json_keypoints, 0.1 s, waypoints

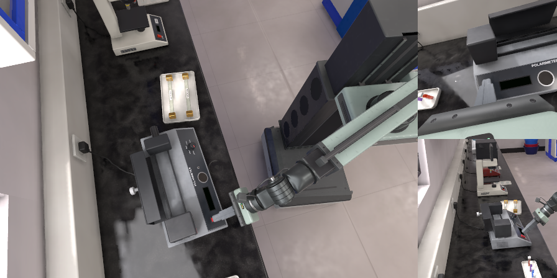R 359 -681 952, 18 -72 -67, -97 -24 -1, 0. Camera 418 -716 1855, -36 4 -93, 10 100 0
{"arm": {"points": [337.4, -594.4, 1032.3, 368.8, -678.2, 951.8, 349.4, -683.0, 951.7]}}

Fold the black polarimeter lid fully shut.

{"arm": {"points": [337.9, -595.2, 1082.5, 368.8, -678.2, 1000.9, 349.3, -683.0, 1000.8]}}
